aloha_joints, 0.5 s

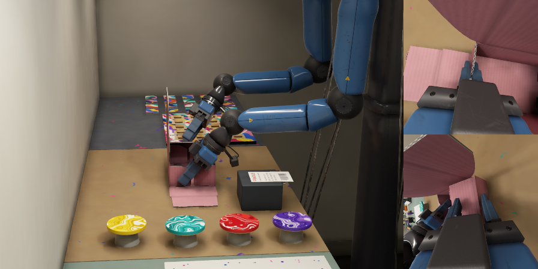R joints -2 -13 101 33 -52 3, 482 -106 87, 59 45 -67, -3 -82 -57, 48. L joints -22 -5 87 -18 -45 28, 510 92 26, 64 -3 -77, -4 -100 0, 7. Torso joints 831. Base. Camera 652 1875 717, -10 -95 -30, -99 11 0
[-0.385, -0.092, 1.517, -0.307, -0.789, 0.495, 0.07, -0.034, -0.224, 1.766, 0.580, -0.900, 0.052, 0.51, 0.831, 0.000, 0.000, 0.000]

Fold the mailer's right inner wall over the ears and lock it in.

[-0.384, -0.090, 1.495, -0.315, -0.766, 0.500, 0.00, -0.162, -0.202, 1.771, 0.301, -0.895, 0.232, 0.51, 0.830, 0.000, 0.000, 0.000]
